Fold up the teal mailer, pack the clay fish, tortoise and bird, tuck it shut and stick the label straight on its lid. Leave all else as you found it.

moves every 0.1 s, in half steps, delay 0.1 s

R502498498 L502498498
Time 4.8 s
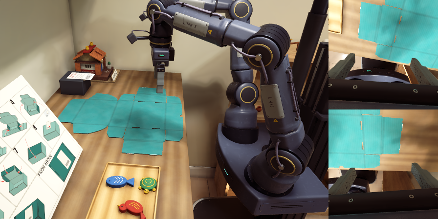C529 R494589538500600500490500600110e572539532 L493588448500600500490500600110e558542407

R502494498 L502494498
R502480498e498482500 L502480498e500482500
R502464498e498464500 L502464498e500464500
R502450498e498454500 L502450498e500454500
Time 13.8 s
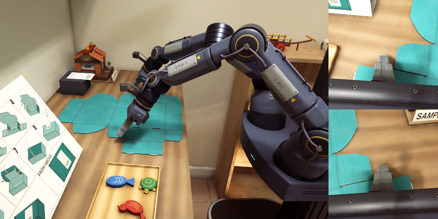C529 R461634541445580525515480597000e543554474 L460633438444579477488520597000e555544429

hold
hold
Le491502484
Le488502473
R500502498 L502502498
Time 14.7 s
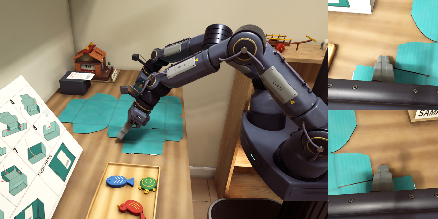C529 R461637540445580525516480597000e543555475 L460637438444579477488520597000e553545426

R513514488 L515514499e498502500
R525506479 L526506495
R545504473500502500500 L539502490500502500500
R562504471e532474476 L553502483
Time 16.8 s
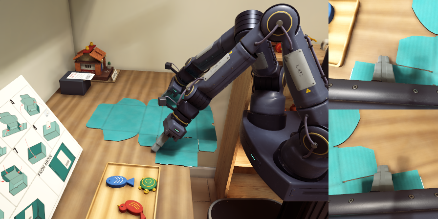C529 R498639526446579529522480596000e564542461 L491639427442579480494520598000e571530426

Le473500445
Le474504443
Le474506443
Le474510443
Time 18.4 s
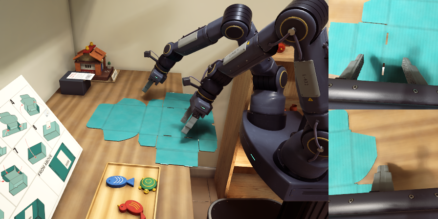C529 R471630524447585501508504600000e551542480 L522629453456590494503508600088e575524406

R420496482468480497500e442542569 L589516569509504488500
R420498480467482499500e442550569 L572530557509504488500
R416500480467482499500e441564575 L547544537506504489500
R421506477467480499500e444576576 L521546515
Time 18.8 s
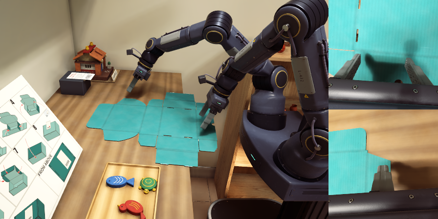C529 R454630520451583474495527596000e539552494 L539634467464593501507502600088e574525413

R426518474466480499500 L509538504502502498500
R440526475469482499500 L502524500
R458528478476486499500 L500514498
R476522480484492500500 L502510498
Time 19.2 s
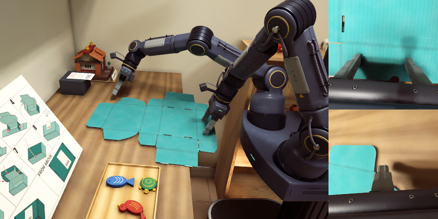C529 R440634516457577453485545588000e531566507 L540641468465594503508500600088e573527417

R491510477
R496500471
R498498463
R500498461
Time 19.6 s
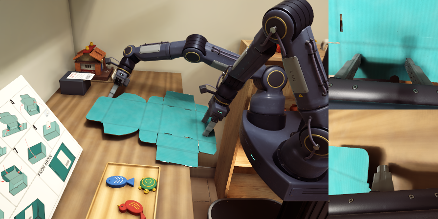C529 R437637511459573446482552584000e529573509 L540642468465594502508500600088e572527418

R501498467
R500498480 L500496498
R500498490 L500488498
L496478499502500502500
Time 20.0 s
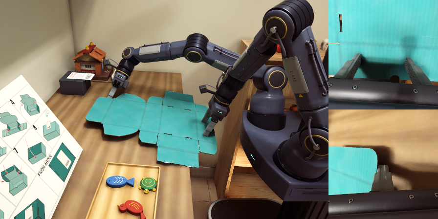C529 R436637505459573446482552584000e529572506 L540642468466594502508500600088e572527417

L488464499500500508500
L467460499502500521500
L437466498502500535500
L414480500504500546500e514500538
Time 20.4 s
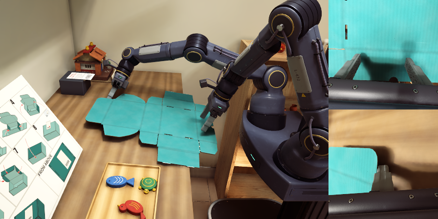C529 R436637505459573446482551584000e529572506 L535635468456590503508500600088e577524417

L406498500503500550500e497514559
L418516500504500546500
L449528501505500534500
L477530501504500519500
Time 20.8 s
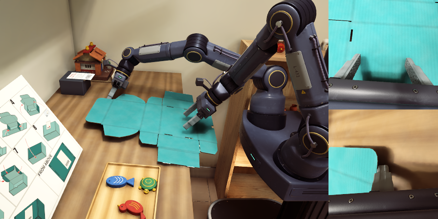C529 R436637505459573446482552584000e529572506 L517636468430571505508501600088e575528428

L494522501
R505490497 L500512498
R505474497
R509450496498498502500e508480493
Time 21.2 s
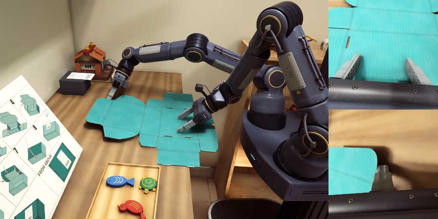C529 R437636505459573446482551584000e530570506 L515638469425566506508500600088e573530431

R518418492495496503500 L503510497
R529394490495496505500
R543382489493496503500
R556382488490496498500
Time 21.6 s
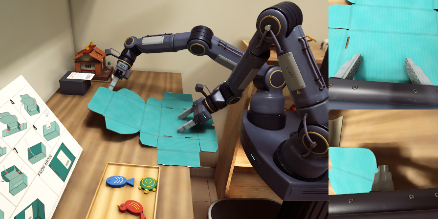C529 R441618504458571443479554582000e536557505 L515638469425566506508500600088e573530431

R570386487490496492500e547428492
R583394487490496481500e547436492
R593404486491496474500e548442496
R605412486492496463500e548448498
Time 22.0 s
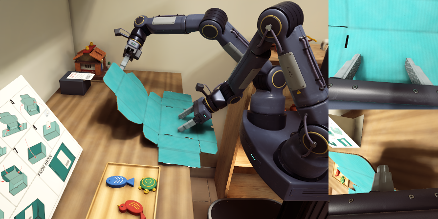C529 R454598503464569438481560578000e543546503 L515638469425566505507500600088e573530431

R614428486494498454500e542458497
R622438486494500454500e547456492
R626452485496500462500
R630466486497498475500
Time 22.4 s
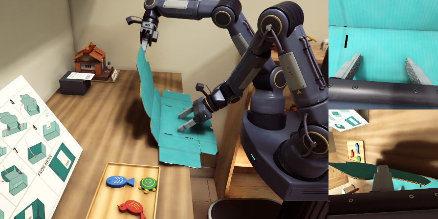C529 R480581501488574434501567574000e558531501 L515638469425565505507500600088e573531431

R632482486e602436492
R636496487e621438500
R632512488e625448517
R623524490
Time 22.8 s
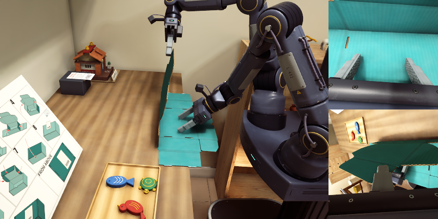C529 R508579498493574433505568574000e584518503 L515638469425566506507500600088e573531431

R608534491
R594538492e586488529
R582538491e559494494
R565532492
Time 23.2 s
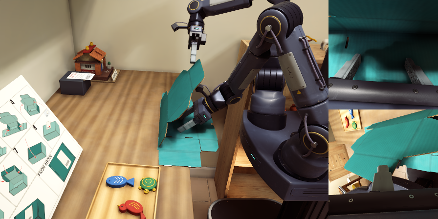C529 R530586497494574433505568573000e603515508 L515638469425566506508500600088e573531431

R540522494
R517508496
hold
R502498498
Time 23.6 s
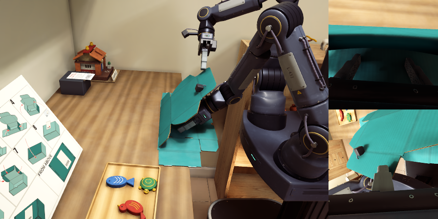C529 R537590496494574433505567574000e605515505 L515638469425566506508500600088e573531431

hold
R485488501
R461474502
R436466504
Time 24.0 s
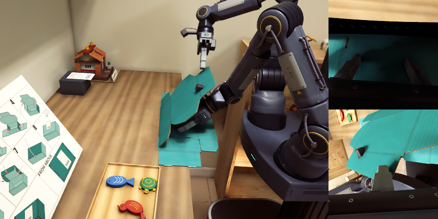C529 R533588496494574433505567574000e603515508 L515638469425566506508500600088e573531431

R421462507e435508496
R414462508e414512461
R399466504e391522454
R378472506e373538464
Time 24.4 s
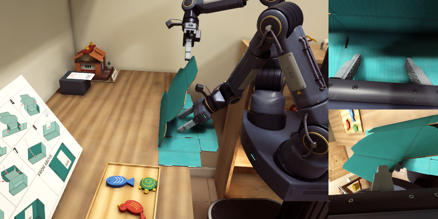C529 R514580498495574433506567574000e586518504 L515638469425566506508500600088e573531431

R363488509e363556478
R356504511501500504500e364572495
R362520511501500515500e388574508
R366534512502502529500e411568513
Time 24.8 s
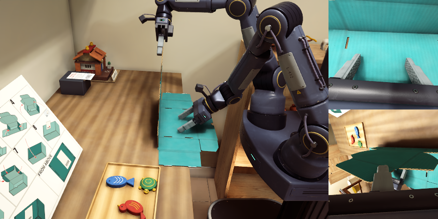C529 R485580500492575434503567575000e558531502 L515638469425566506508500600088e573531431

R399538531503502533500e445546519
R441534555508504530500e473522521
R498530563516508528500e523480499
R554526553527512526500e574440471
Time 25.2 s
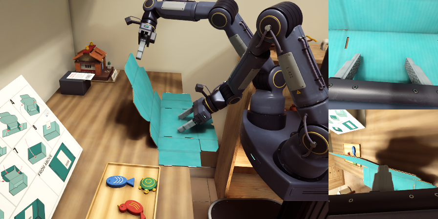C529 R471588510475575439491561578000e553536505 L515638469425566506508500600088e573531431

R589532540538516525500e608422456
R597552532542518524500e620428455
R587574525544518524500e609448460
R566594525545520526500e581468467
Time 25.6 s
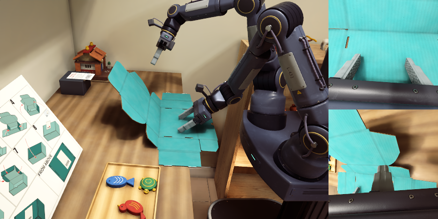C529 R490599518454581465492536593000e576521497 L515638469425566506508500600088e573531431

R540594521542518524500e544486479
R513578517533514516500e508498492
R497552512521510509500e490504498
R497522505509506504500e490502498
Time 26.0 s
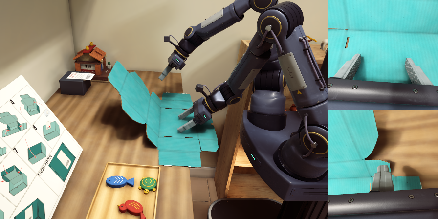C529 R494615521441580489499513599000e580520495 L515638469425566506508500600088e573531431

Re498500498
hold
hold
R485502493501496496500
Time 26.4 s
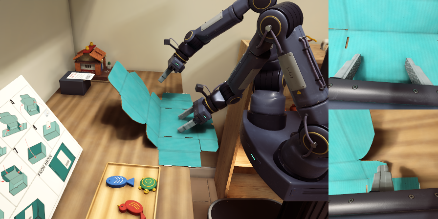C529 R494616521440580491500511599000e580520495 L515638469425566506508500600088e573531431

R468510489500494492500
R448526485499492485500
R441542481500490484500e413550469
R447558482499492487500e419552478
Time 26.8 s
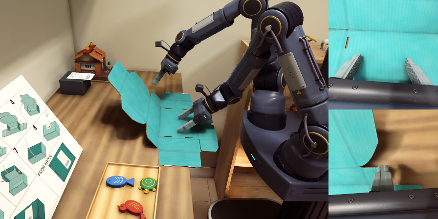C529 R484621519449585488496512599000e567527489 L515638469425566506508500600088e573531431

R462560486e440542495
R479544491
R491522496
R508506502500500498500
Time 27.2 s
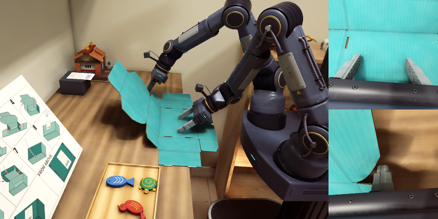C529 R478631517451586486494512599000e558534489 L515638469425566506508500600088e573531431

R527498508501500494500
R549490511500500490500
R564486508501498486500
R569490493503490484500e529484482
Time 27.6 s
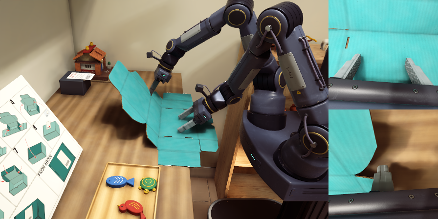C529 R484630518455588487495513599000e560532489 L515638469425566506508500600088e573531431

R565496473507480485500
R561504454515462487500
R553512436519444488500
R539512435523432491500
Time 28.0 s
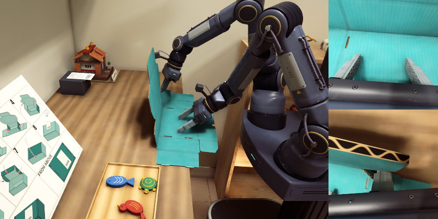C529 R497629513465593486477506597000e567528485 L515638469425566506508500600088e573531431

R528522428524422493500e511500478
R514536427523416499500e498508483
R506542428520414502500e490510492
R496536446518430504500e484508497
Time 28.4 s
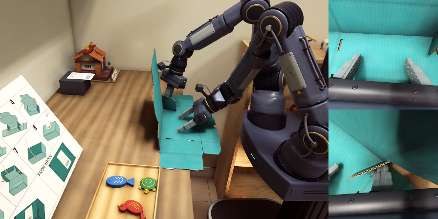C529 R502633500476596486428492569000e570527482 L515638469425566506508500600088e573531431

R491520465513450505500e490504500
R496508481505474503500e496502501
hold
hold
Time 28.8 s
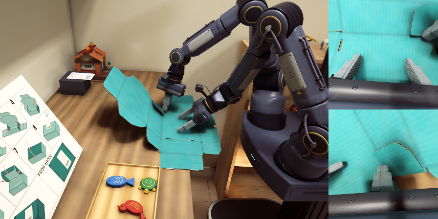C529 R500637494478597486411486543000e568528481 L515638469425566506508500600088e573531431

hold
hold
L513492495500500492460
R502498498500498500500 L530474494499500485460
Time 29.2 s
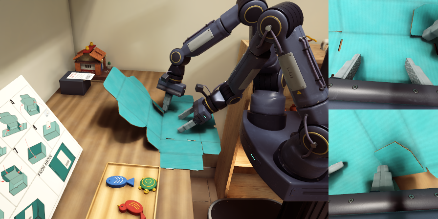C529 R500637494478597486411486543000e568528482 L515638469426566506508500600088e573531431

R511494494499492496500 L562464497500498480460
R521492488496484491500 L595470498499498475460
R531492478491474484500 L615482501500498471460
R539492470489466477500 L618496501500498471460
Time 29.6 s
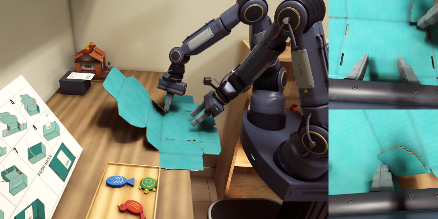C529 R504636491486597481406493533000e568528484 L533632468439579505506498600048e583523421

R541496462489460475500 L622506502500496471460
R538502459489462475500e475514501 L615518501500496471460
R528508465490470479500e473518494 L580548501500498471472
R520514474493476484500 L545574502500498471500
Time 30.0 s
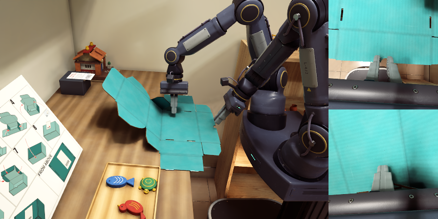C529 R511636484509596473401512507000e564530485 L555636469455589505504497600000e585521420

R511520486 L508570502499498477500
R505524495498496498500 L486546499499498487500
R502518498 L480522498
R502512498 L484506500500500498500
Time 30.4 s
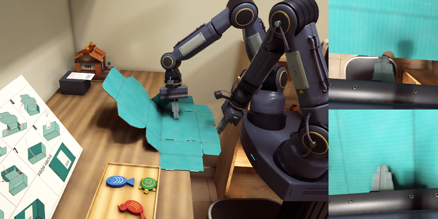C529 R513639482514595472401515501000e561532484 L554647469465594503502497600000e578526425

L490494500
R502512498 L496486499
L494474499504500501500
L490466500506502501500
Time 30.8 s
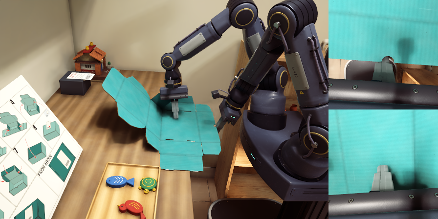C529 R513640482514595472401515501000e561532485 L553646469466594504502497600000e576526424

L482456500510504502500
L475450501512504501500
L467450503514504501500
L458454503515506497500
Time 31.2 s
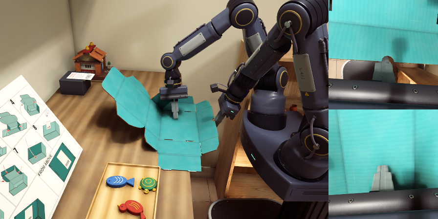C529 R512640482514595472401514501000e561532485 L548636469467593512505488599000e579523411

L452460502513506488500
L449468501511504478500
L445476500505500466500
L443482500503500460500
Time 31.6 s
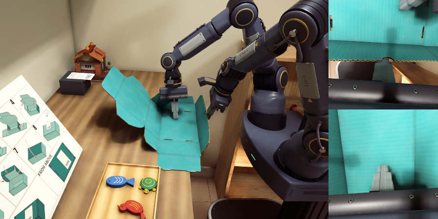C529 R512640482513595472401514501000e561532485 L540629469478595520506481598000e575524401

L447496501501500466500
L449508501501500476500
L461514502
L476514499
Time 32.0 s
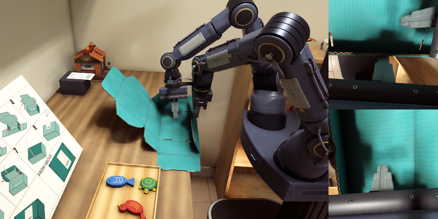C529 R512640482514595472401515501000e561532485 L528630469500598521501479598000e559535396

L502502490500502502500
L527488477502506502500
L552478460503508503500
L568478443503510503500e556470439
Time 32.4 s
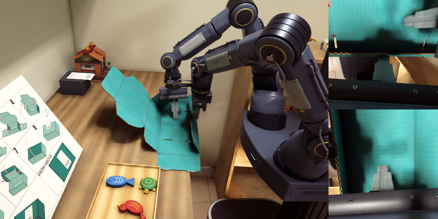C529 R512640482514595472401515501000e561532485 L533628465500598522505478597000e564532391

L570484433503512503500
L565494426502512502500
L554506420502512502500
L545518416503512503500
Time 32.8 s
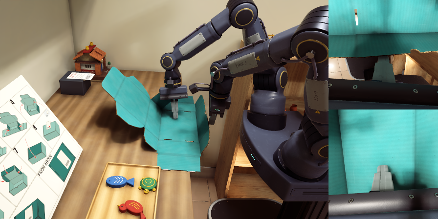C529 R512640482514595472401514501000e561532485 L546627449500597524514476596000e578527378

L530522429504508501500
L520518447502506500500
L510510474
L504502491
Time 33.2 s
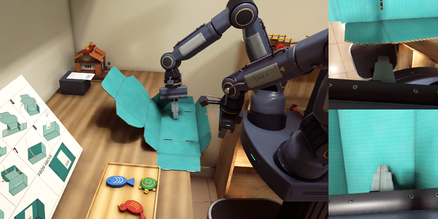C529 R512640482514595472401514501000e561532485 L550631438500596526518474595000e585526372

hold
hold
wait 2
L500500502
hold
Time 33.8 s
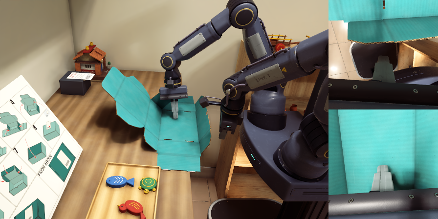C529 R512640482514595472401514501000e561532485 L550631438500597526518474595000e585526372

hold
L502500502
hold
L502500500
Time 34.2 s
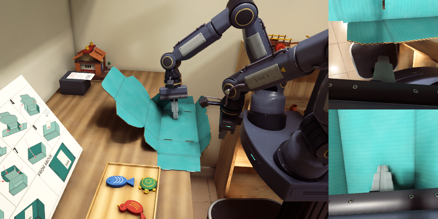C529 R512640482514595472401514501000e561532485 L550631438500597526518474595000e585526372

L494504490498496498500
L483514474495488497500
L465520462493484496500
L448516458493482494500
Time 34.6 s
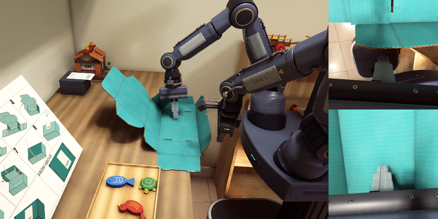C529 R512640482514595472401514501000e561532485 L546633433500597523511477597000e583527372

L437504470495486495500
L432490491496494499500
L437484517496498501500e457518509
L444486539494500501500
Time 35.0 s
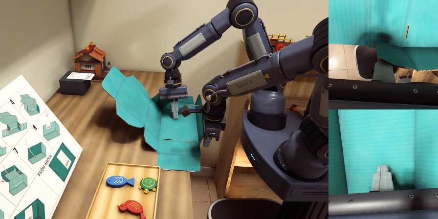C529 R512640482514595472401514501000e561532485 L534633429501598520504479598000e578529371

L457494556491500502500
L469504567487500501500
L485514570485500501500
L501524568487500501500
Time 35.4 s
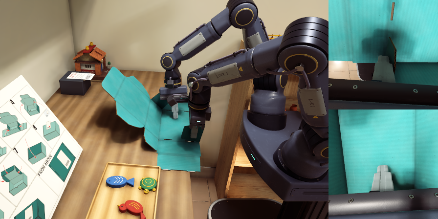C529 R512640482514595472401515501000e561532485 L525633443501599512504488599000e564534383

L516526559491500502500
L523518544494500501500
L509506524499500506500
L477492509503500513500
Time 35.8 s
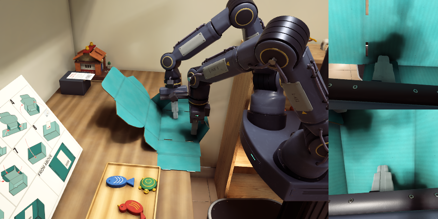C529 R512640482514595472401515501000e561532485 L528637452499600507505493600000e560535392

L448480493505500522500
L426466474508502530500
L428458447509502535500e541480454
L443454424508500537500e560474441
